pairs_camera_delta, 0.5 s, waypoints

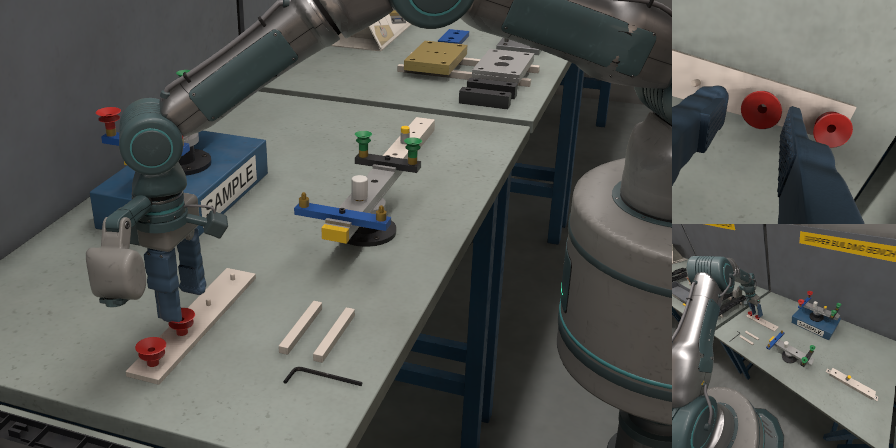R -218 113 1248, 2 88 47, -37 45 -82, 49. Base. Camera 744, -1 -88 -47

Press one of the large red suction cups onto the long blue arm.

position x=-2 y=+4 z=+0 rotation rx=-0.6 ry=-0.2 rz=+0.3 | base forward=+0 left=+0 turn_left=+0.0
